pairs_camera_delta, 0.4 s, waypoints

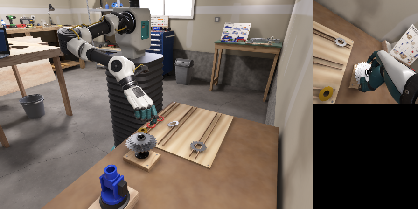R -43 64 706, 3 89 45, 70 30 -65, 32, tips 16 15 110, 16 80 113, 7 44 74, -10 40 66, -21 39 60. Base. Camera 1300, 0 -90 -44

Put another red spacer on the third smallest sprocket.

position x=+4 y=-1 z=+9 rotation rx=+0.1 ry=+0.4 rz=+0.2 grip=-1 thumb thumb_x=-1 thumb_y=-1 thumb_z=+1 index index_x=+0 index_y=+0 index_z=-1 middle middle_x=+0 middle_y=+0 middle_z=+1 ring ring_x=+0 ring_y=+0 ring_z=+1 little little_x=+0 little_y=+0 little_z=-1 | base forward=+0 left=+0 turn_left=+0.0
